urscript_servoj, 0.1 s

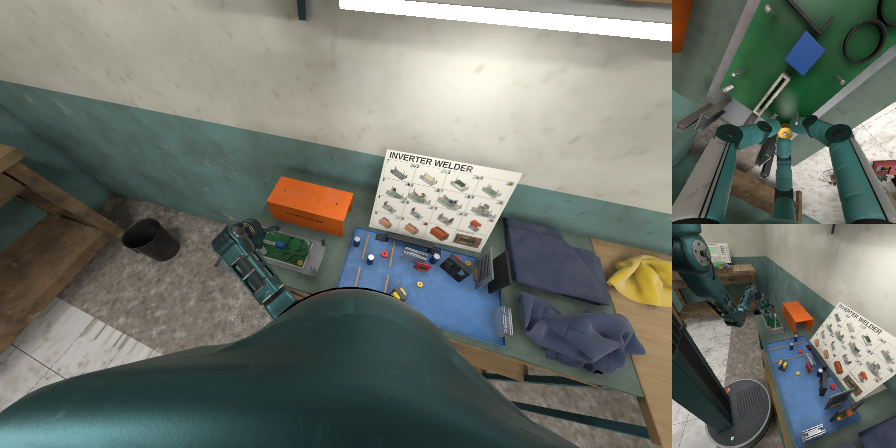R joints -55 18 92 -30 -77 -127, 395 360 40, 7 13 -99, -100 -4 -8, 15, tips 0 -14 152, 14 8 152, -14 8 152. Torso joints 703. Base. Camera 98 12 764, 53 10 -84, 19 -98 0
servoj([-0.9607, 0.3211, 1.6039, -0.5315, -1.3428, -2.2158])
rq_move(230)
set_thumb([0.000, -0.014, 0.152])
set_index([0.014, 0.008, 0.152])
set_middle([-0.014, 0.008, 0.152])
set_torso([0.703])
set_base([0.000, 0.000, 0.0000])

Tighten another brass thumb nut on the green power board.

servoj([-1.0054, 0.3714, 1.5252, -0.6782, -1.4889, -1.9521])
rq_move(239)
set_thumb([0.000, -0.020, 0.153])
set_index([0.016, 0.009, 0.153])
set_middle([-0.017, 0.010, 0.152])
set_base([0.000, 0.000, -0.0001])
